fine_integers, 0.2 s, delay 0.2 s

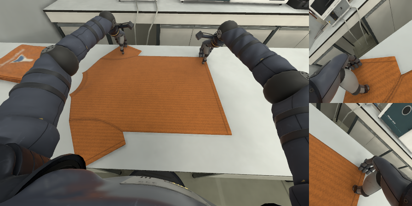R 781 -134 17, 0 -1 -100, 98 18 0, 48, tips 15 15 125, 21 78 125, 4 78 125, -12 79 122, -27 81 110. L 784 358 18, 0 0 -100, -98 -17 0, 63, tips 15 -8 124, 21 -86 126, 4 -86 125, -12 -86 122, -28 -88 109. Base. Head 12 55. Camera 121 15 436, 56 12 -82, 21 -98 0
78146,-13407,1728,20123,24092,-99,4792,1492,1527,12452,2096,7807,12515,411,7831,12516,-1239,7922,12172,-2746,8103,10955,78433,35762,1759,-24065,20179,-56,6264,1491,-806,12417,2096,-8562,12558,411,-8577,12537,-1237,-8622,12161,-2764,-8815,10936,0,0,0,2100,9603

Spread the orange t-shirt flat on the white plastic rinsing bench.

78162,-13401,1415,20121,24093,-98,4817,1540,1486,12417,2092,7858,12515,410,7860,12538,-1243,7923,12167,-2744,8095,10956,78470,35765,1311,-24065,20179,-56,6266,1542,-757,12452,2095,-8637,12553,412,-8590,12535,-1241,-8605,12160,-2746,-8812,10954,0,0,-2,2095,9603
